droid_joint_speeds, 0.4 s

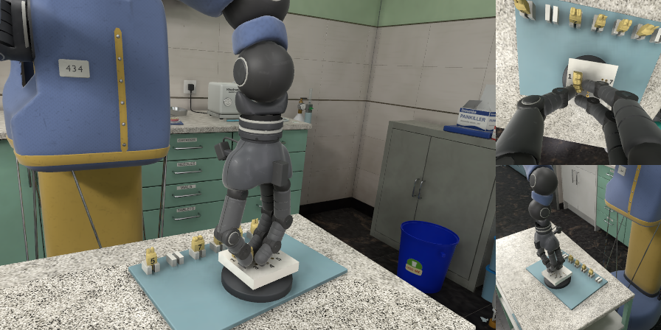R joints 111 5 -114 97 -64 20 78, 708 148 934, -4 3 -100, -25 97 4, 3, tips 0 -16 177, 15 15 178, -15 4 176. Torso joints 648. Base. Camera 1118 -103 1201, -84 48 -27, 48 88 6

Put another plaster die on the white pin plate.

[0.01, 0.00, -0.01, 0.01, 0.00, -0.02, -0.03, 0.97, 0.000, -0.018, 0.005, 0.000, 0.030, 0.010, 0.000, 0.002, -0.001, 0.000, 0.000, 0.000, 0.000]
